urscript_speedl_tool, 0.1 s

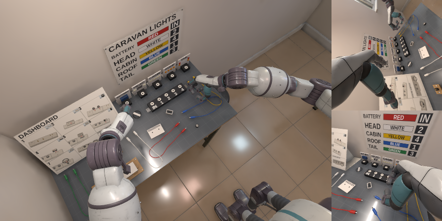R 155 970 507, -35 88 -31, -63 2 78, 5, tips 25 38 132, 27 75 134, 8 54 91. L -202 788 279, -49 82 31, -54 0 -84, 119, tips 21 14 152, 30 -130 154, 6 -130 154. Base. Camera 1911, 0 92 40, 100 0 0

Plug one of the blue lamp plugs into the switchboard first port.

speedl(in_tool([-0.067, -0.017, 0.133, 0.01, 0.23, -0.01]), a=5) # right
rq_move(236) # right
set_thumb([0.000, 0.000, 0.000]) # right
set_index([0.000, 0.000, 0.000]) # right
set_middle([0.000, 0.000, 0.000]) # right
speedl(in_tool([0.000, 0.000, 0.000, 0.00, 0.00, 0.00]), a=5) # left
rq_move(0) # left
set_thumb([0.000, 0.000, 0.000]) # left
set_index([0.000, 0.000, 0.000]) # left
set_middle([0.000, 0.000, 0.000]) # left
set_base([0.000, 0.000, 0.00])
